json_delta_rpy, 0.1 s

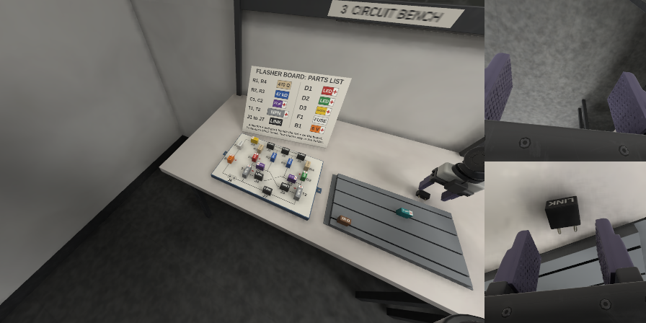R 189 -768 37, 0 0 -100, -92 -40 0, 55. L 526 452 264, 0 0 -100, 64 -77 0, 94. Base. Head -25 52. Camera 228 -32 552, 56 -26 -79, -42 -91 0

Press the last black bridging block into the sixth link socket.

{}
